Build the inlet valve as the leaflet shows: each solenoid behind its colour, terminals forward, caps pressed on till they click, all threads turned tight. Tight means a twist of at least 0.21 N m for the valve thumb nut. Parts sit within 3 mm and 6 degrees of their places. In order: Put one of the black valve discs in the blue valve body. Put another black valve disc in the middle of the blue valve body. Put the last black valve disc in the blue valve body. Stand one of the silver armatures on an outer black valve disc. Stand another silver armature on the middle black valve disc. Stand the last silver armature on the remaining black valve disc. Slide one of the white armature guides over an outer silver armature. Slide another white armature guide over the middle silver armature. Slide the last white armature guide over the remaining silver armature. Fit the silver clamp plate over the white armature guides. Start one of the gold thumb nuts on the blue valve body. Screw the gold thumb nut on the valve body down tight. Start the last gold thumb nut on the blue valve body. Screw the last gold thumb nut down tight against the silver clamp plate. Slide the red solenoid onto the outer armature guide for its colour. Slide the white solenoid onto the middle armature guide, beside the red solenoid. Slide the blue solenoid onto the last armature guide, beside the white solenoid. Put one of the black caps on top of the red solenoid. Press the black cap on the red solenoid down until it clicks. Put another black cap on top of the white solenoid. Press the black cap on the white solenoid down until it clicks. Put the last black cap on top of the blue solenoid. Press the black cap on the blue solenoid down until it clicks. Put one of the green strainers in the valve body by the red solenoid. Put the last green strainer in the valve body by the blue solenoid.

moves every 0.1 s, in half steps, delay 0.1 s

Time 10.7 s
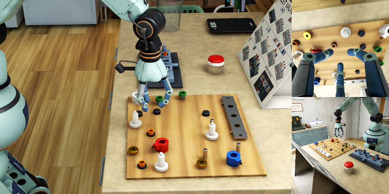C530 R504687555500600501558499582042t500471647i525515647m475514646e436575582

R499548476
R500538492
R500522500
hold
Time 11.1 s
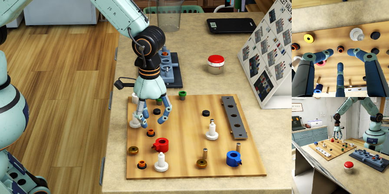C530 R504696550500600501558500582042t500471647i525515647m475514646e440580577

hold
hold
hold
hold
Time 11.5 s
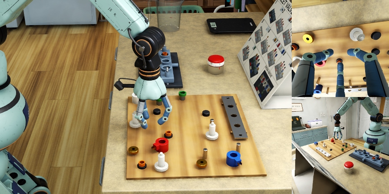C530 R504697551500600500558500582042t500471647i525515647m475514646e440580577

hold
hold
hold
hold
